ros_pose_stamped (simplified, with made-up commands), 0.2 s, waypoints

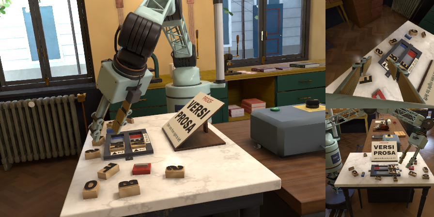R 992 -60 116, -29 -53 -80, -89 46 1, 68. Base. Camera 1707 354 356, -93 -29 -23, -28 96 -8
pose: {position: {x: 0.9918, y: -0.0602, z: 0.1163}, orientation: {x: 0.493, y: -0.810, z: 0.159, w: 0.276}}
gripper: {position: 0.0678}
base: {forward: 0.0000, left: 0.0000, turn_left: 0.000}

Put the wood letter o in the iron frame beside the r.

pose: {position: {x: 1.0199, y: -0.0529, z: 0.1163}, orientation: {x: 0.554, y: -0.762, z: 0.196, w: 0.272}}
